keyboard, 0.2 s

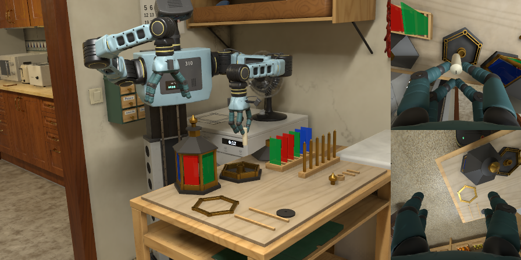R -104 243 1480, 0 100 0, 91 0 42, 112, tips 19 -66 131, 19 66 131, -19 66 131, -19 -66 131. L 151 426 1703, 1 100 1, -59 1 -81, 14, tips 19 16 130, 19 -15 131, -19 -6 131, -19 4 131. Base. Camera 616, -1 24 97, 100 6 0

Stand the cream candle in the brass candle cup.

L> a8 f36 s4 e1 x14
